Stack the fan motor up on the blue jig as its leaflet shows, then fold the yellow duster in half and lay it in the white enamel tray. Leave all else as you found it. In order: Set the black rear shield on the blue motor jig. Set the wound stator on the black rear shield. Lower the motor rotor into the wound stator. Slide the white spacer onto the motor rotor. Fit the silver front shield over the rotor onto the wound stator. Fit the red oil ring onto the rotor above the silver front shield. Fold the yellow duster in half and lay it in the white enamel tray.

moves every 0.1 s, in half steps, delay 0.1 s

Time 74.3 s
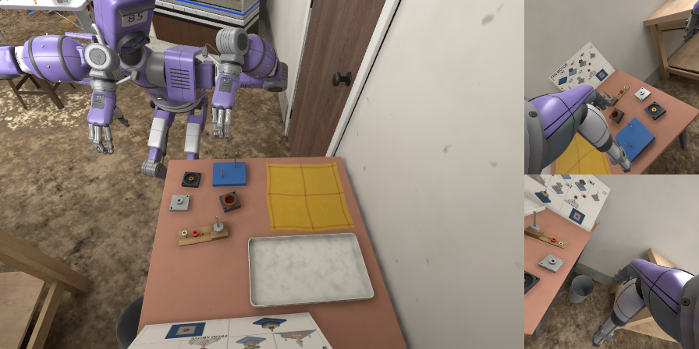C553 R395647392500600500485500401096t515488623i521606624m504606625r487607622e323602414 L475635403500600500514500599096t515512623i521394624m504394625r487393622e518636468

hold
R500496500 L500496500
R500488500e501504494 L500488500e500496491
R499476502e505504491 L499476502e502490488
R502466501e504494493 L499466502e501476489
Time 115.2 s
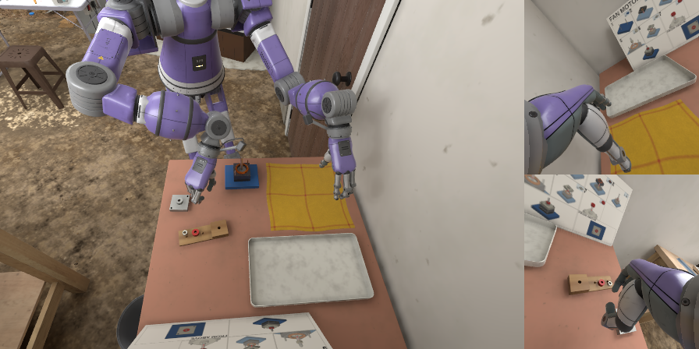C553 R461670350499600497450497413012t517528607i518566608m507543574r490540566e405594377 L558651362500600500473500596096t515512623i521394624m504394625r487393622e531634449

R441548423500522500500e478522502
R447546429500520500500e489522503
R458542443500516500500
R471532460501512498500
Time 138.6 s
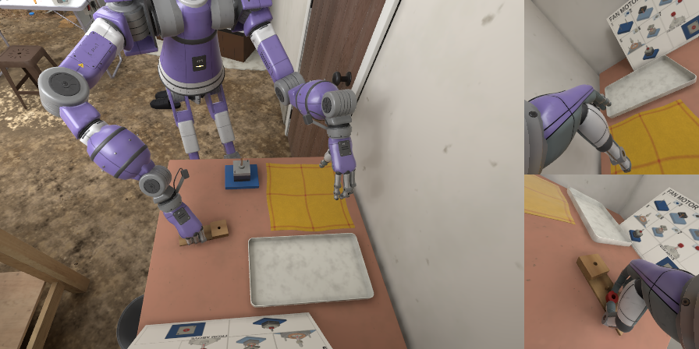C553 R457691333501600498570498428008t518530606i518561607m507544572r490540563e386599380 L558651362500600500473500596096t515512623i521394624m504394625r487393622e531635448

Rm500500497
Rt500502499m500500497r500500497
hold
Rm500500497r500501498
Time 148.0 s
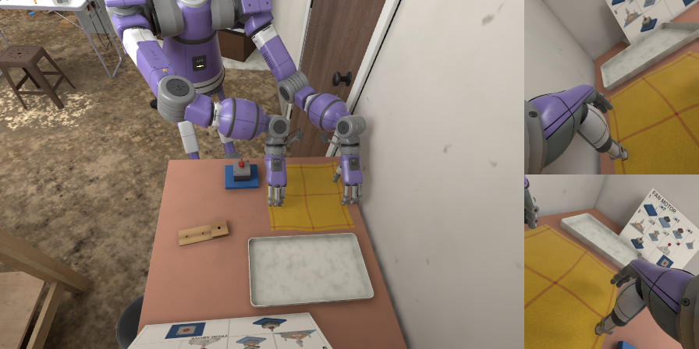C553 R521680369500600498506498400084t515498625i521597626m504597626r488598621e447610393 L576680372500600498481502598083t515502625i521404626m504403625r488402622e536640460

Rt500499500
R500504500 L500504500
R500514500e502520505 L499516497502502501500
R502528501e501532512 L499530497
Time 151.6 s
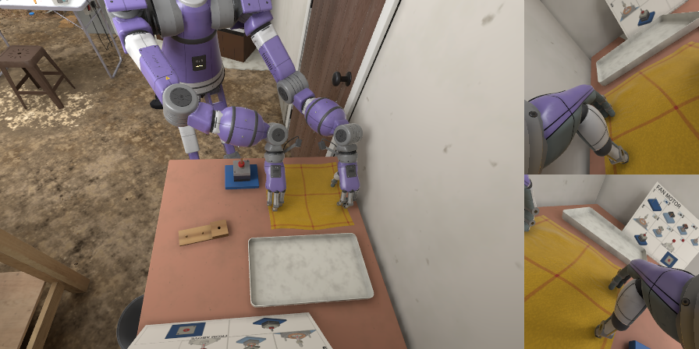C553 R522688369500600498506498400071t515500624i521576625m504594625r488579622e447619398 L576688371500600498482502598067t515502624i521425625m504416625r488432622e535640459

Rt501520500i500493499m500493500r500498500 Lt501479501i500508499m500506499
Rt501519499i500495499m500493500r500496500 Lt501481500i500507499m500507499r499500500
Rt501518499i500495499m500494500r500496500 Lt501481500i500505500m500505500r500502500
Rt501517498i500495499m500494499r500495500 Lt501482499i500504500m500504500r500503500
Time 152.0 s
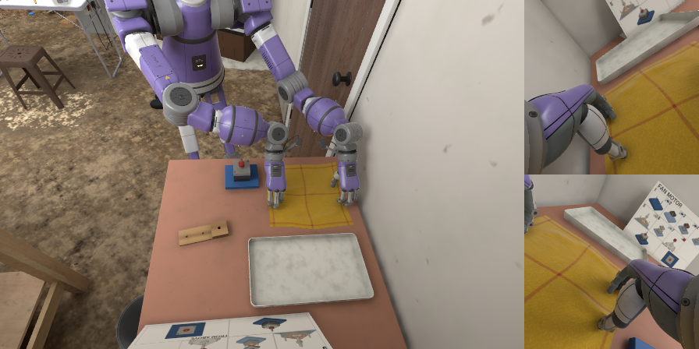C553 R522688370500600499507499400052t514510625i521566624m504588625r488579622e447619398 L576688372500600499482501598052t515495625i521434624m504422624r487426622e535640459

Rt501517497i500494499m500492499r500494500 Lt501482499i500504500m500504500r500504500
Rt501517497i500494499m500492499r500494500 Lt501481498i500505499m500505499r500505500
Rt501516498i500494500m500493500r500494500 Lt501481498i500506499m500507499r500506500
Rt501512499i500495500m500493500r500494500 Lt501481498i500506499m500507500r500506500
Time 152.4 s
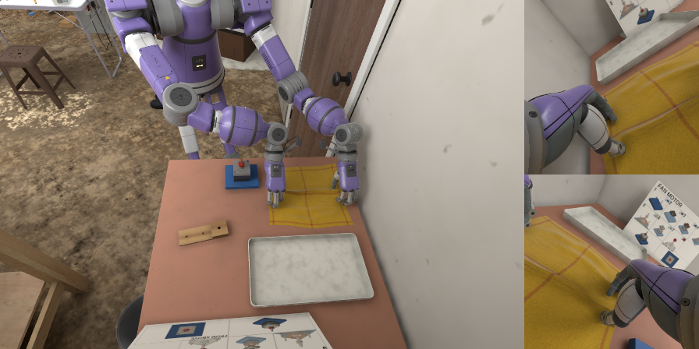C553 R522688369500600499506499400032t515523623i521559623m504581624r488572622e447619398 L576688372500600499482501598041t515489625i521439623m504427624r487431622e535640459

Rt501509499i500495500m500493500r500494500 Lt501481497i500506499m500506500r500506500
Rt500508498i500494499m500492499r500494500 Lt501482497i500506499m500506500r500506500
R498504499t500509498i500494499m500492499r500494500 L499504497t501484497i500505499m500506499r500506500
R498500499i500495499m500492499r500495500e496508500 L500500500i500505500m500506500r500505500
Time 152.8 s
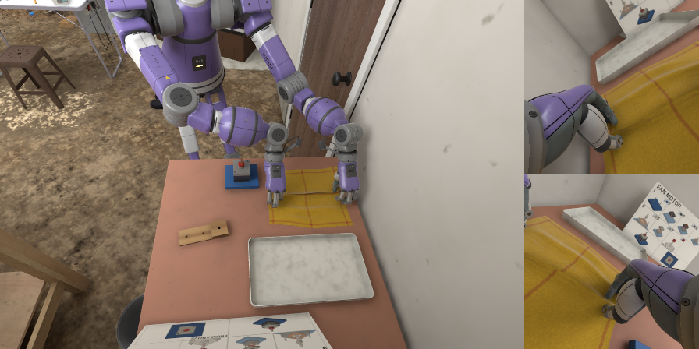C553 R522688369500600498506498400017t516533622i521553623m504575624r488565622e447619397 L576688372500600499482501598017t516473622i521447622m504434624r487439622e535640459

Rt500505499i500496499m500494500r500495500 Lt500494499i500505500m500506500r500505500
Rt500505499i499495499m500496500r500496500 Lt500495500i500505500m500506500r500505500
R500500500t500506499i499495499m500496500r500496500 L500500500t500495499i499505499m500506499r500505500
Rt500507498i499494499r500496500 Lt500495499i499505499m500506499r500505500
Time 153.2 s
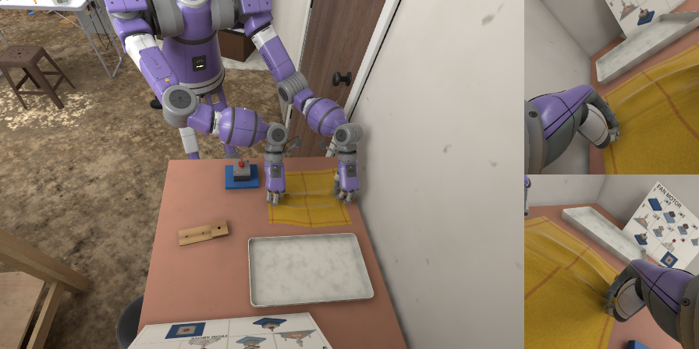C553 R521688369500600498506498400008t516536622i520550623m504567624r488560622e447620398 L576688372500600498482502598003t516465621i521452622m504440624r487445622e535641459

Rt500508498i500493499m500497500r500496500 Lt500494499i499506499m500506499r500505500
Rt501509497i500492498m500497500r500496500 Lt501494499i500507499r500504500
Rm500497500 Lt501493498i500507498m500504500r500504500
Rt501511497i499491497m500497500r500497499 Lt501491498i500508497m500504500
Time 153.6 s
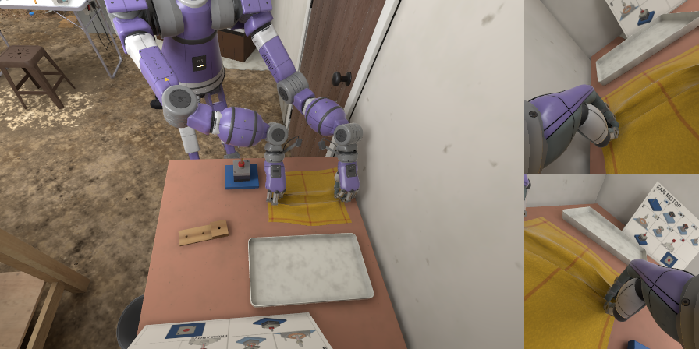C553 R521687369500600498506498400006t516535622i521549624m504563624r488555622e447620397 L576688372500600498482502598000t516464622i521454624m504446623r487451622e535641459

Li499508497
Rt501512497i499491497m500498500r500497500 Lt501490497i499508496m501504499
Rt501513496i500490496m500498500 Lt501489497i498509496m501504499
Rt501514496m500497500r500497500
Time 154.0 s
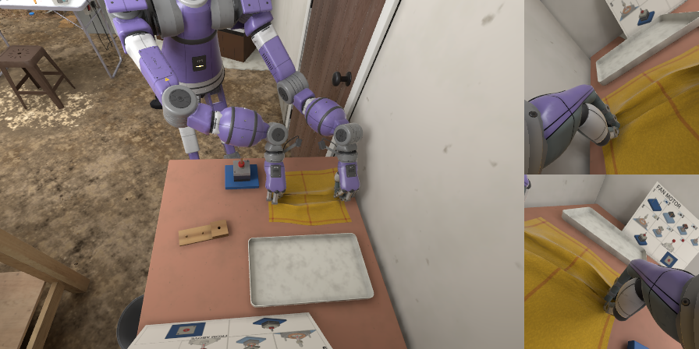C553 R521687369500600498506498400005t515535623i520549625m504561624r488552622e447619397 L576688372500600498482502598000t515463622i522455624m504450623r487453622e535641459

Ri499489496
Rr500498500 L500504500t502489496m500504499
Rt501514495i498488495m500498499
Rt502515495m500498499r500498500 Lt502488496
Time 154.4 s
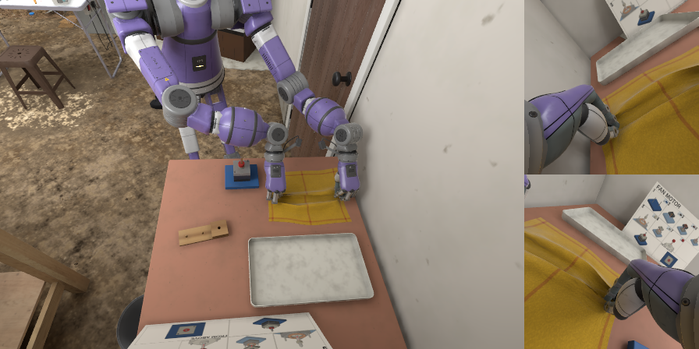C553 R522687369500600498506498400003t514536623i519549625m504559624r488550622e447619397 L576687372500600498482502598000t515463623i521454624m505450624r487453622e535640459

hold
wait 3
R500494500 L499494502
R502482501 L496480503
R504462500m500499500 L496460500
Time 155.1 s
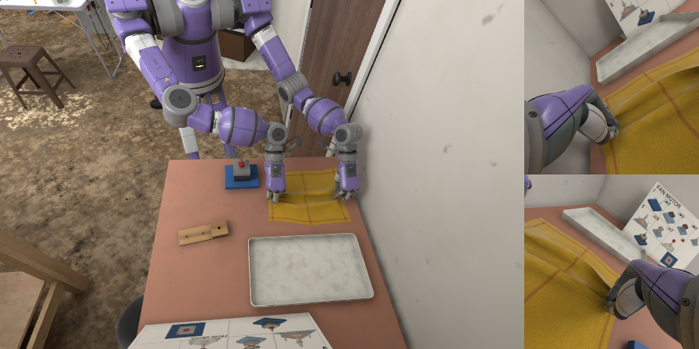C553 R522687369500600498506498400003t514536623i518549625m504557623r488548622e447619397 L576687372500600498482502598000t515462623i521454624m505452624r487453622e535641460

R504446500 L494446499
R503436499 L496436498
R503436499m500499500 L498436499
R502462501 L502458501i499508496r500498500
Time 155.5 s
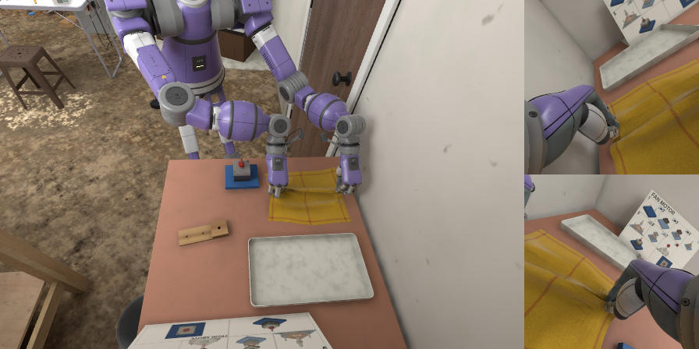C553 R522675369500600498506498400002t514536623i518549625m504557623r488548622e446614394 L575675372500600498482502598000t515462623i521454624m505453623r487453622e537639459

R500486500 Li499506497r500496500
hold
Li499506497r500498500
L500500500t501499500i500501499m500499501
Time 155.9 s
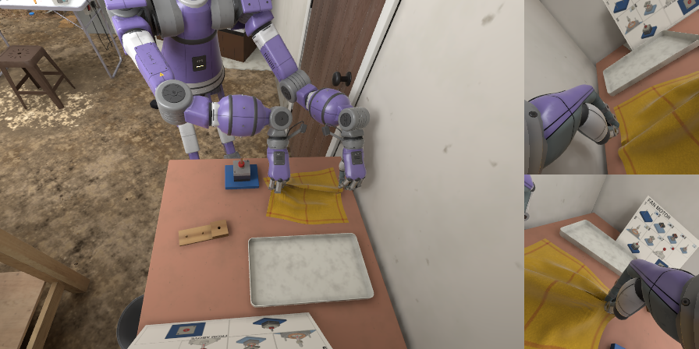C553 R522672369500600498506498400002t514536623i518549625m504556623r488548622e446613394 L575672372500600498482502598000t515461622i520452625m505453623r487449622e537639459

Lt500503500i501499500m500498501
hold
Lt500503500i501499500m500498501r500499500
L499504502t500508501i501490502m499489502r499490501
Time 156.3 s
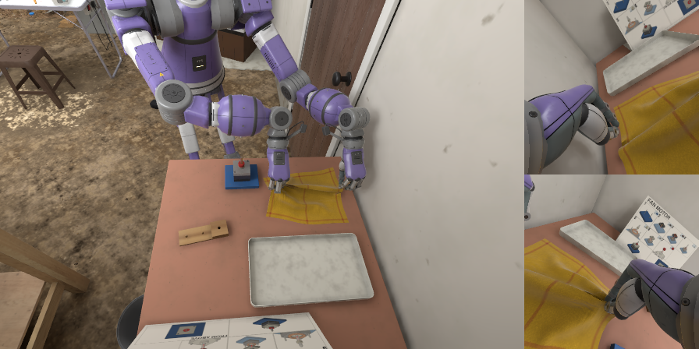C553 R522672369500600498506498400002t514536623i518549625m504556623r488548622e446613394 L575672372500600498482502598000t515464623i521451625m505451624r487449622e537639459

L497506501t500518502i500480502m499476502r499477501
L496510503t500522502i500472501m500472501r500473500
L495512504500502500500i499480499m500481499r501482499
L494516506i500486499m500488499r501489499
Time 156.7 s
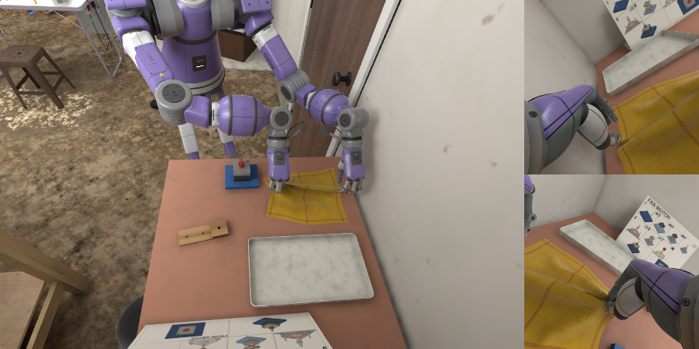C553 R522672369500600498506498400002t514536623i518549625m504556623r488548622e446613394 L575673372500600498482502598039t515482625i521428626m504426626r487425623e537640460

L494516506
L493516505500502500500m500497500
L494516506
L495516504
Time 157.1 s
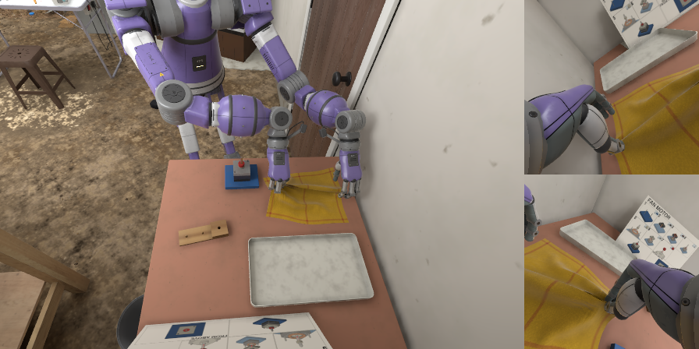C553 R522672369500600498506498400002t514536623i518549625m504556623r488548622e446613394 L574676373500600498484502599053t514488625i521419626m504419625r487419622e536641462

L495516504500502500500
L495514504
L495512504
L495510504
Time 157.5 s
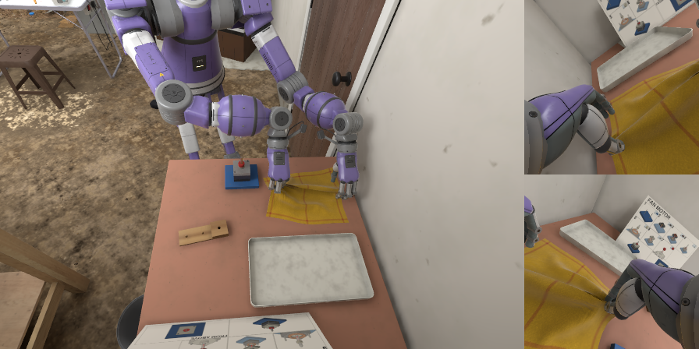C553 R522672369500600498506498400002t514536623i518549625m504556623r488548622e446613394 L573679374500600498485502599053t514488625i521419626m504419625r487419622e535643463

L496508503
L498506504498502499500
L499504502
L499504502500500500500
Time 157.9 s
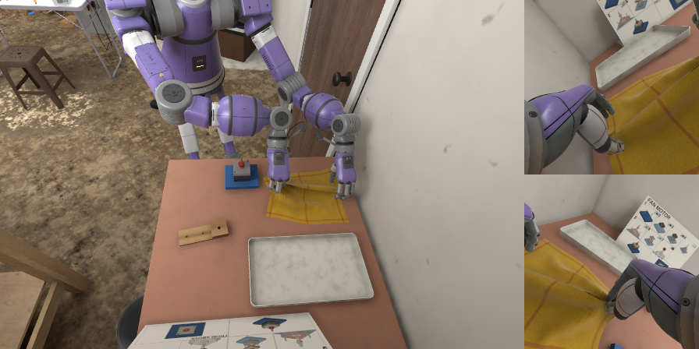C553 R522672369500600498506498400002t514536623i518549625m504556623r488548622e446613394 L572681375501600498485502599053t514488625i521419626m504419625r487419622e535644464

hold
hold
L500500500
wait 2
L500498500
hold
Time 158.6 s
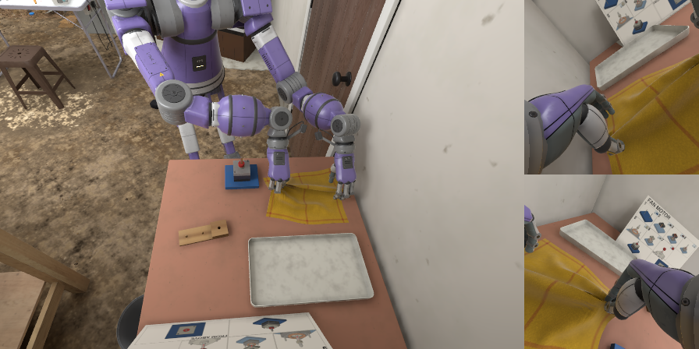C553 R522672369500600498506498400002t514536623i518549625m504556623r488548622e446613394 L572681375500600498485502599053t514488625i521419626m504419625r487419622e535644464

hold
hold
L500514500
L500526500
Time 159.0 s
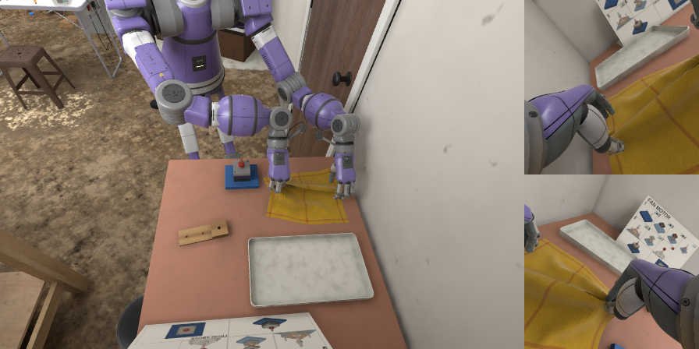C553 R522672369500600498506498400002t514536623i518549625m504556623r488548622e446613394 L572682375501600498485502599053t515488625i521419626m504419625r487419622e535644464

L500530500
L500526500
L500522500
L498516499
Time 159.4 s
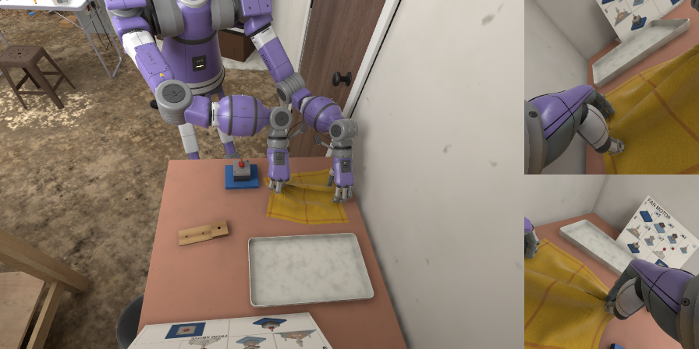C553 R522672369500600498506498400002t514536623i518549625m504556623r488548622e446613394 L572687375500600498485502599054t515488625i521419626m504419625r487419622e534644464

L500510500
hold
hold
L499506502t501499499
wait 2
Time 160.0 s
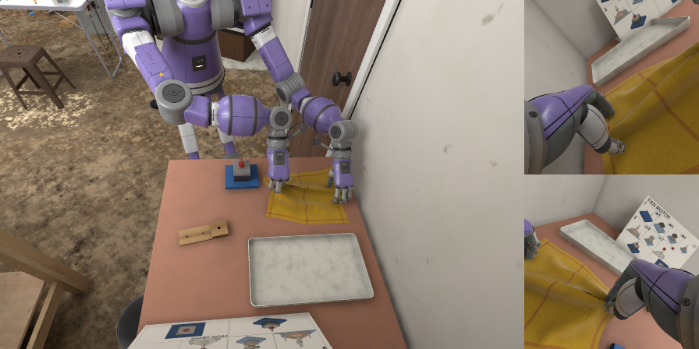C553 R522672369500600498506498400002t514536623i518549625m504556623r488548622e446613394 L572687375500600498485502599054t515488624i521419626m504419625r487419622e534644464

hold
Lt501496500i500503500m500503500r500503500
Lt501494501i500505500m500505500r500505500
Lr500505500
L500504500i500505500m500505500r500505500
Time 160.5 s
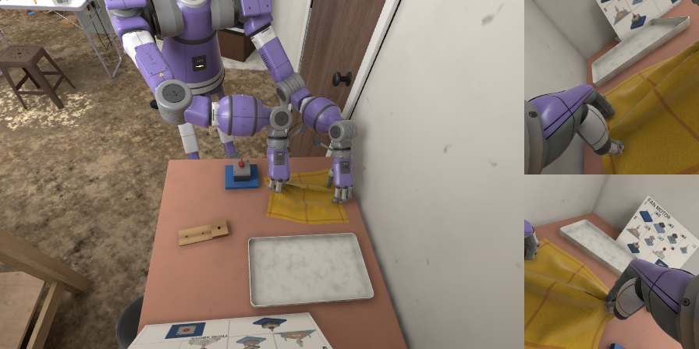C553 R522672369500600498506498400002t514536623i518549625m504556623r488548622e446613394 L572687375501600498485502599051t515488624i521423626m504421625r487422622e534644464

Lt500495500i500506500m500505500r500505500
Li500506500m500505500r500506500
Lt500499500i500506500m500505500r500506500
Li500506500m500505500r500506500
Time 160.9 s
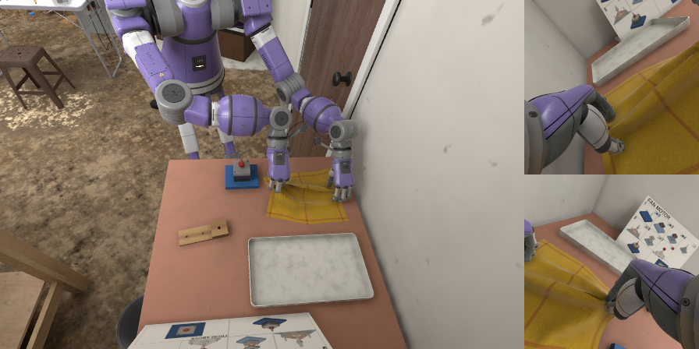C553 R522672369500600498506498400002t514536623i518549625m504556623r488548622e446613394 L572687375500600498485502599044t515487625i521429626m504427625r487428622e534644464

Li500506500m500505500r500506500
Li500506500m500505500r500506500
Li500506500m500505500r500506500
Li500506500m500505500r500506500
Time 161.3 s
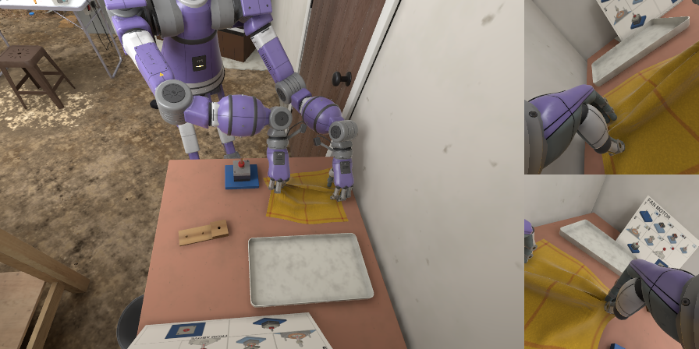C553 R522672369500600498506498400002t514536623i518549625m504556623r488548622e446613394 L572687375500600498485502599038t515488625i521436626m504433625r487436622e534644464

Li500506500m500505500r500506500
Li500507500m500505500r500506500
Li500508499m500505500r500506500
Li499509499m500505500r500506500
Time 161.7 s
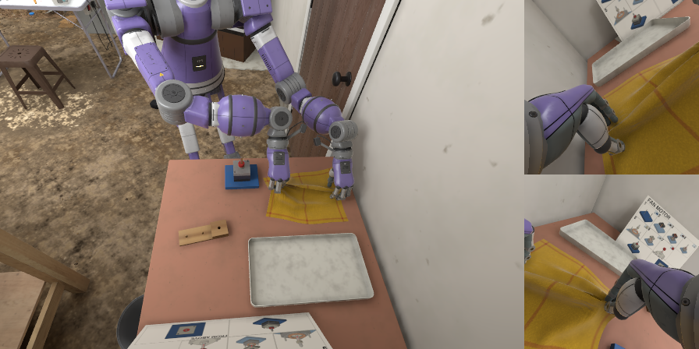C553 R522672369500600498506498400002t514536623i518549625m504556623r488548622e446613394 L572687375501600498485502599032t515487625i522440627m504439626r487443622e534644464

Li499504499m500506500r500506499
Lm500506500r500506499
Lm500506500r500506500
Lm500506499
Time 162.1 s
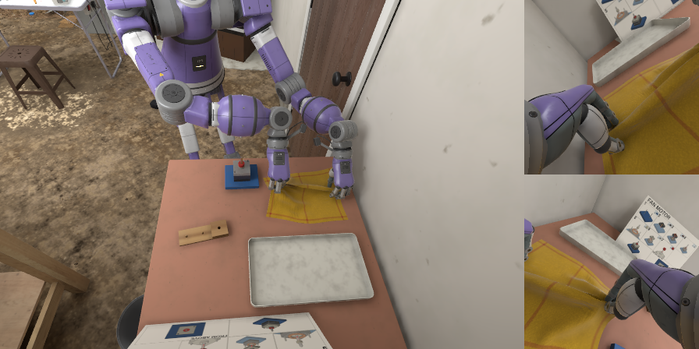C553 R522672369500600498506498400002t514536623i518549625m504556623r488548622e446613394 L572687375501600497485503599027t514487625i521445626m504444626r487450621e534644464

Lt501489499i500504499m500502499r500501500
Lt501482498i500508498m500504498
Lt502476496i499512496m500505497r500500499
Lt502477495i499511496m501506497r500501500
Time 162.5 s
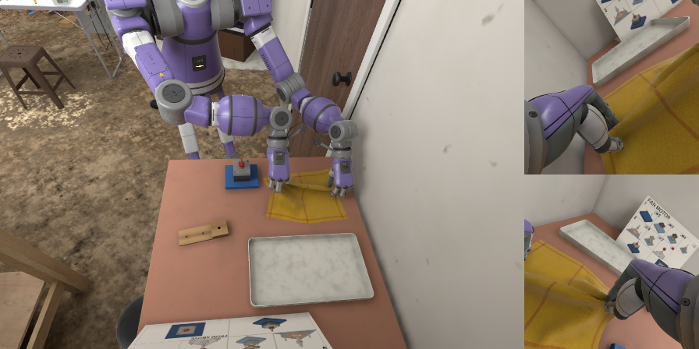C553 R522672369500600498506498400002t514536623i518549625m504556623r488548622e446613394 L572687375501600498485502599014t515479624i521451625m504448625r487452622e534644464

Lt501482496i499509497m501505499
Lm500504499
Lt501487497i500508497m500505499
Lt501485496i500509496m500506499
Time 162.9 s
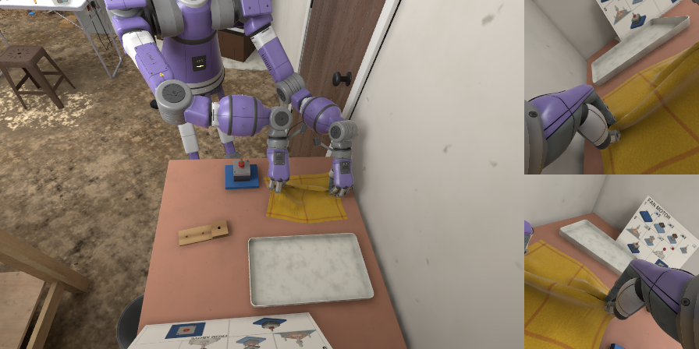C553 R522672369500600498506498400002t514536623i518549625m504556623r488548622e446613394 L572688375500600498485502599002t516470623i520454624m504452624r487453622e534644464

hold
Lt501483496
hold
hold
L499496502t500482495m501505497
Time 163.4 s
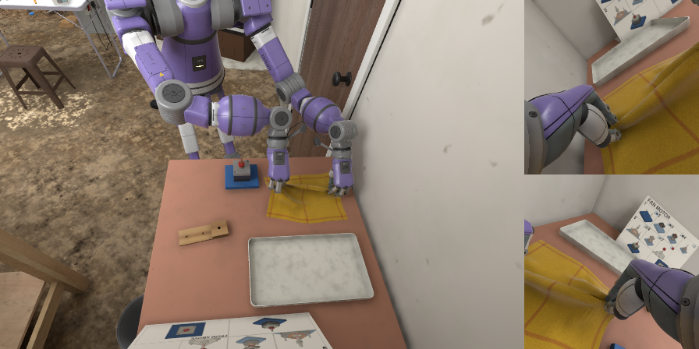C553 R522672369500600498506498400002t514536623i518549625m504556623r488548622e446613394 L572687375501600498485502599001t516470624i523454624m504453625r487453622e534644464

L500486500
L501470498
L502458496
L504448493
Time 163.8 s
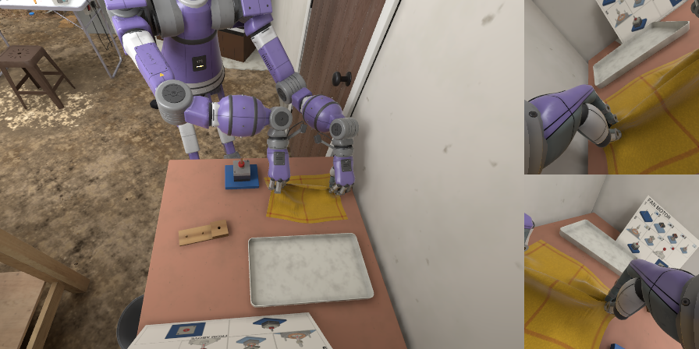C553 R522672369500600498506498400002t514536623i518549625m504556623r488548622e446613394 L572682375501600498485502599001t517469624i523454624m505452626r487453622e535644464

L507446490
L508450489
L505464491
L503478495
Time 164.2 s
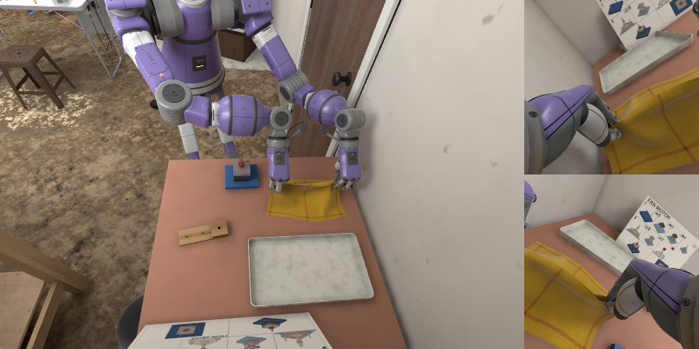C553 R522672369500600498506498400002t514536623i518549625m504556623r488548622e446613394 L573672373500600498485502599001t517469624i523454624m505452625r487453622e537640461

hold
hold
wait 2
R500494500 L501494498
R500484500 L501486498
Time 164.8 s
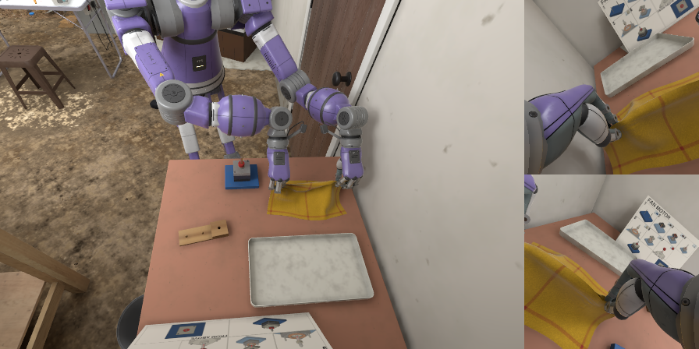C553 R522672369500600498506498400002t514536623i518549625m504556623r488548622e446613394 L574671373500600498485502599001t517469624i523454624m505452625r487453622e537640461

R500468500 L500470500
R500452500 L499454502
R500432500 L500432500
R500418500 L500420500
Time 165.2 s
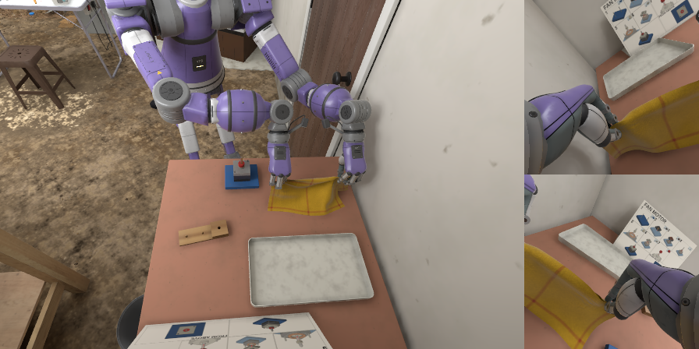C553 R522662369500600498506498400002t514536623i518549625m504556623r488548622e445609392 L573662373500600498485502599001t517469624i523454624m505452625r487453622e539637459

R500422500e500458487 L501424498
R500438500e500464491 L500440500
R500462500e500478496 L500464500
hold
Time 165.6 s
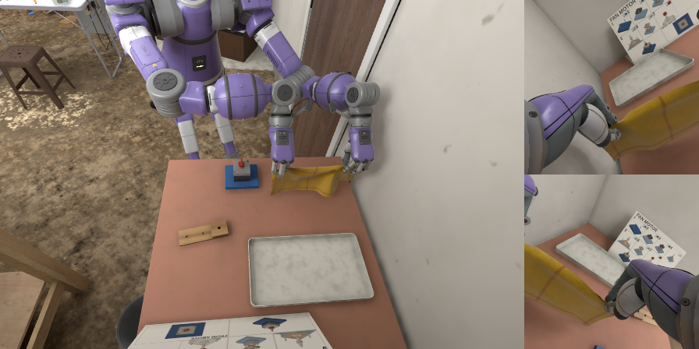C553 R522649369500600498506498400002t514536623i518549625m504556623r488548622e445602390 L574649372501600498485502599001t517469624i523454624m505452625r487453622e541633457

hold
hold
hold
hold
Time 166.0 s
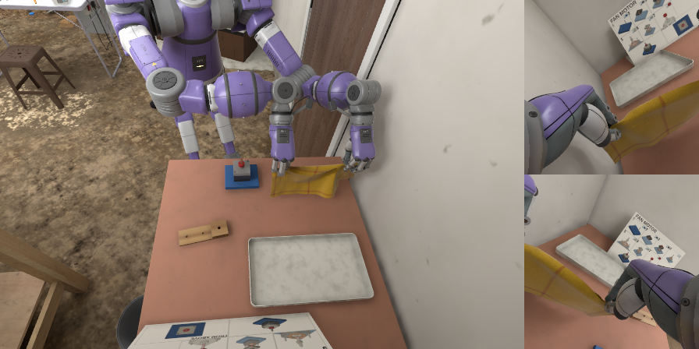C553 R522649369500600498506498400002t514536623i518549625m504556623r488548622e445602390 L574649372500600498485502599001t517469624i523454624m505452625r487453622e541633457

hold
hold
R500498500 L500498500
Re500504496 L500496500e501506494
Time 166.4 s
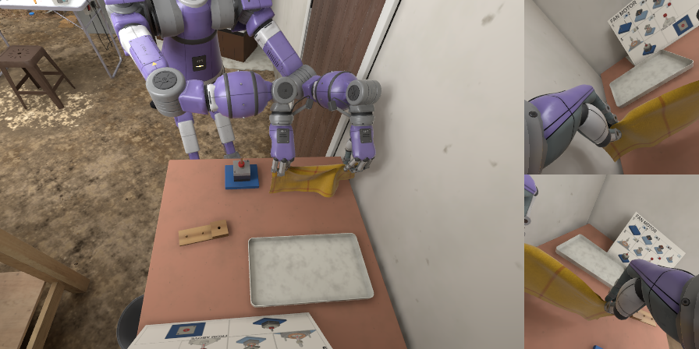C553 R522649369500600498506498400002t514536623i518549625m504556623r488548622e445602390 L574649372500600498485502599001t517469624i523454624m505452625r487453622e541633457

Re500510491 Le503514490
R500500500e501516489 Le508522489
Re502518488 Le511522488
R500496500e502522488 Le512526486
